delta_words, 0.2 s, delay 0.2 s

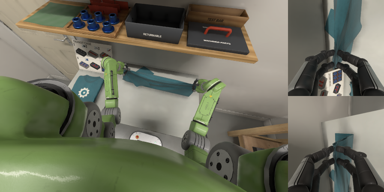R 410 640 405, 15 82 55, -22 57 -79, 1, tips 18 -10 145, 18 7 143, -18 8 144, -18 -9 145. L -166 639 566, 16 82 56, -22 58 -79, 2, tips 18 9 144, 18 -9 145, -18 -11 145, -18 8 144. Base. Camera 871, 0 90 44, 100 0 0

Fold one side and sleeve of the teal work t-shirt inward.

R left 6 down 13 near 20 tipnear 1 close 1t500525485i500467478m500467477r500535476 L left 6 down 13 near 20 tipnear 1 close 2t500476486i500536476m500536476r500467478
